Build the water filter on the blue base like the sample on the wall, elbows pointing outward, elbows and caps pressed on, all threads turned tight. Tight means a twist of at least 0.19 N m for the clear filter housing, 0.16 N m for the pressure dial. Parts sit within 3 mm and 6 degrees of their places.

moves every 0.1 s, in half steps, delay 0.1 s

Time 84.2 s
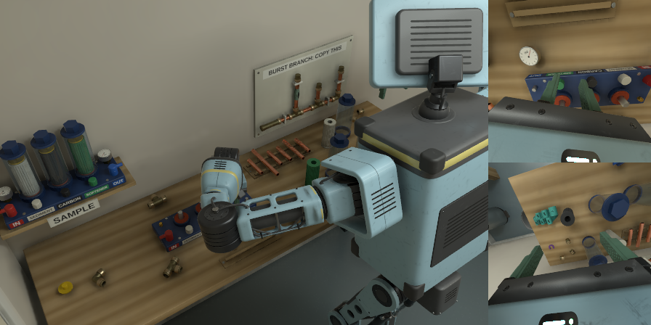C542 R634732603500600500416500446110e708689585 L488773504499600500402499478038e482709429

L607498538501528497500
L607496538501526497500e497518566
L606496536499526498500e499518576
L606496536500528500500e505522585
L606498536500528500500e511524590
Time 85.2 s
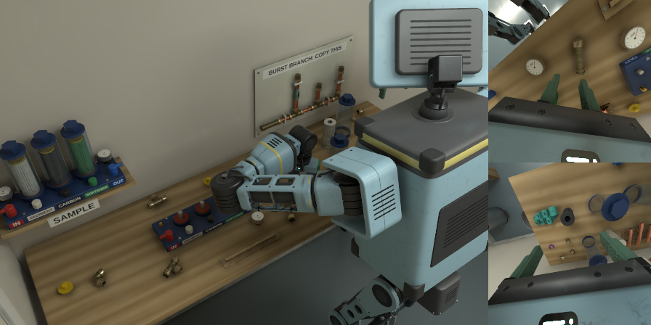C542 R634732603500600500416500446110e708689585 L546772524499600500404500529038e490721476

L606496536502526499500e558510599
L606496536500526500500e566504596
L606498536500528500500e572506591
L606498536499528498500e578506585
L606498536499526498500e584504578
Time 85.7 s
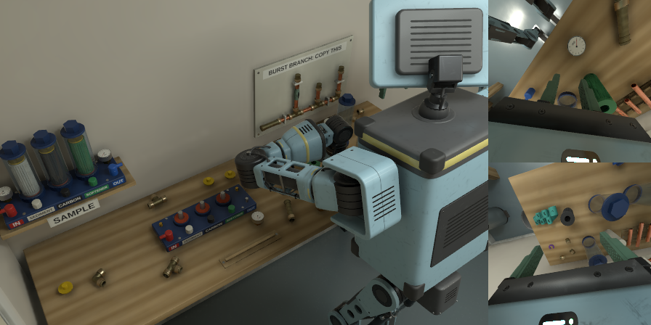C542 R634732603500600500416500446110e708689585 L575771533499600500415500553038e509724501

L606494536502526499500
L603498535502528499500
L596508534502526499500
L584520530502522499500
L555540518500514500500
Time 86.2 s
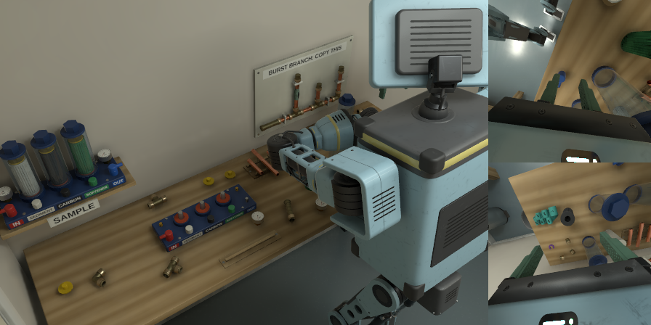C542 R634732603500600500416500446110e708689585 L603772542500600500431500572038e533724516

L525554507500506500500
L505550502
L498536501
L497520499
L500508500
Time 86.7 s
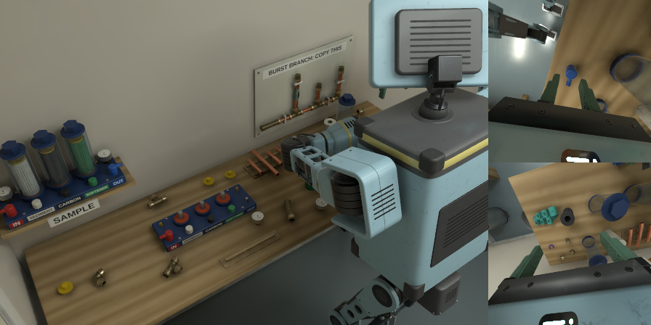C542 R634732603500600500416500446110e708689585 L608783544500600500434500575038e537729516

L500502500
L500502500
hold
hold
hold
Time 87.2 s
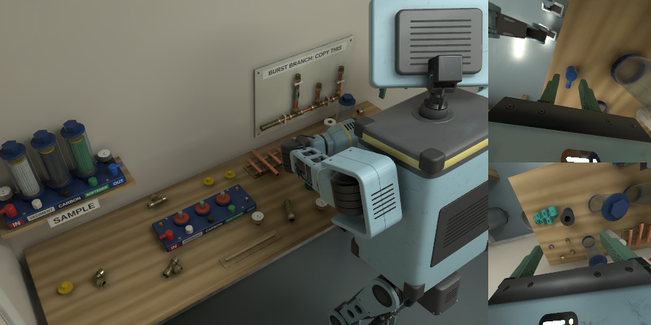C542 R634732603500600500416500446110e708689585 L608784544500600500434500575038e537729516

L495518498
L492536497
L493542499
L497536499
L500522500502502499500
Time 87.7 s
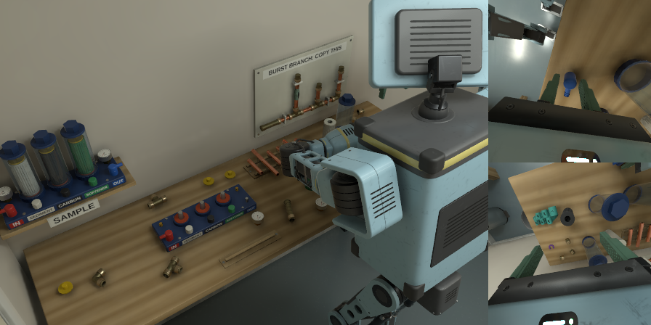C542 R634732603500600500416500446110e708689585 L607792544500600500434500575038e536733514

hold
L500500500500500500500
L500500500500500500463
hold
hold
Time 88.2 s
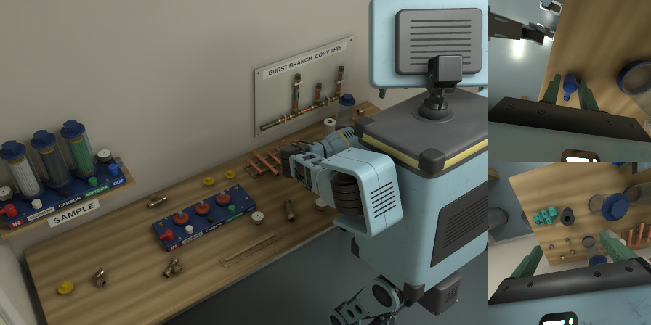C542 R634732603500600500416500446110e708689585 L607793544500600500434500576025e536733513

hold
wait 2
L495476498
L484454493498500501500e480474504
L454454478e451470492
L425464464500502500500
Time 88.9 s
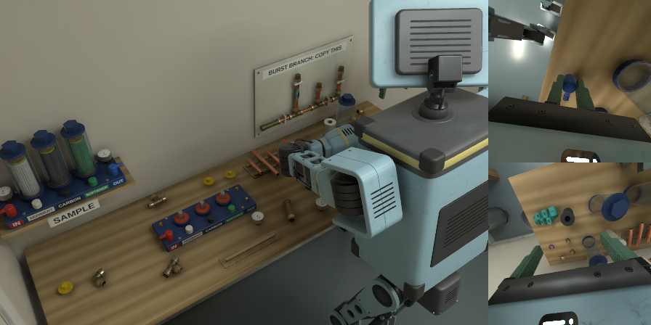C542 R634732603500600500416500446110e708689585 L604786543500600500435500576024e531729513

L406476455499504498500
L400482452498506501500
L400486452
L400486452498504501500
L399488455498504501500
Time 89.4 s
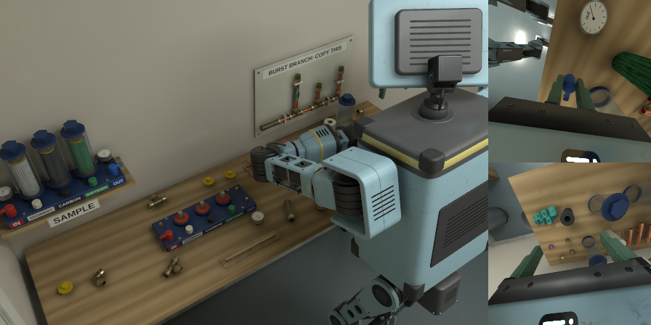C542 R634732603500600500416500446110e708689585 L579781531500600500437500578024e506725497

L397488460500504500500
L394486468500504500500
L392486475498506501500
L391486482
L390486491500504500500e459462415
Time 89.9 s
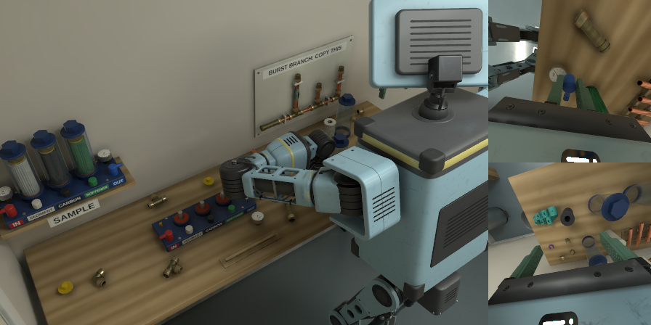C542 R634732603500600500416500446110e708689585 L550777522500600500441500581024e488717473

L387486499500504500500e468462422
L389488503498504501500
L388488507499504503500
L389488509501506502500
L389486509
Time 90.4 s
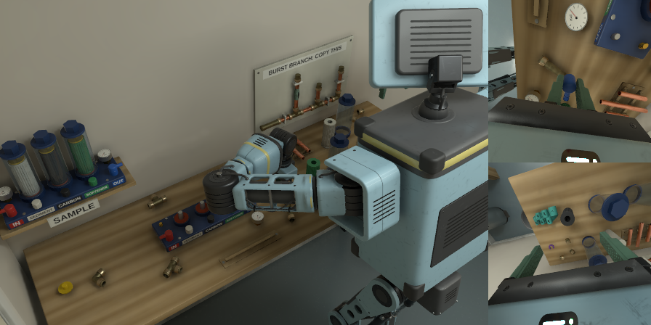C542 R634732603500600500416500446110e708689585 L520773522500600499444500583024e481709455

L395488507501504502500
L415504505499504503500
L443520504
L471528503
L492528501
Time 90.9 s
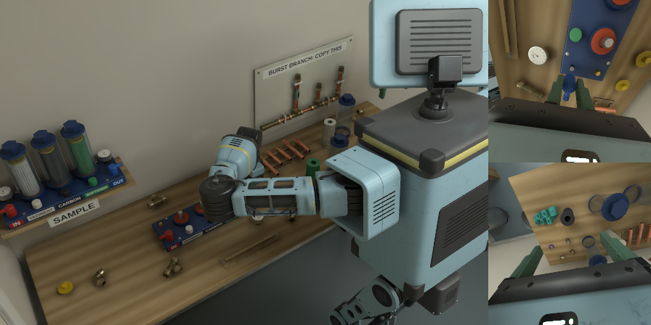C542 R634732603500600500416500446110e708689585 L497774524500600500447500585024e481708450

L500518500
L500510500
hold
hold
hold
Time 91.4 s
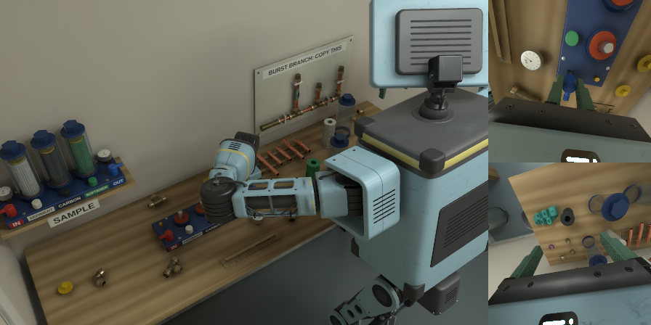C542 R634732603500600500416500446110e708689585 L497778524499600500447500585024e481710450

L501506497501502497500
L500512496501504497500
L498518496
L499522498
L500524500e500502504
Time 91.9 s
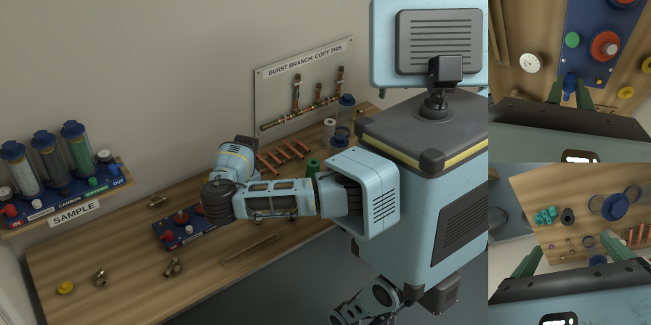C542 R634732603500600500416500446110e708689585 L497781524500600500448500585024e481710450

L500524500
hold
L497522497
hold
hold
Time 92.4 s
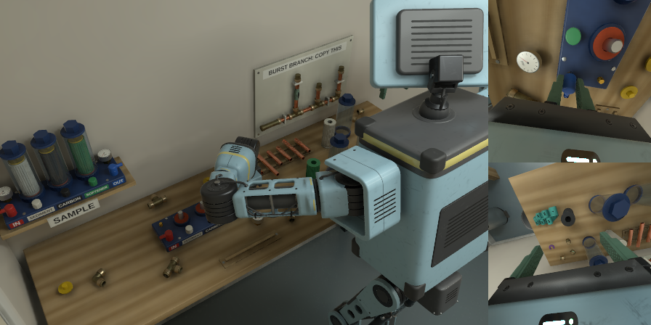C542 R635732603500600500416500446110e708689585 L498782524501600501448500586024e481711451

L493512494502498495500
L493508494504496490500
L494502496507494486500
L499492498509494485500
L500490500507496491500
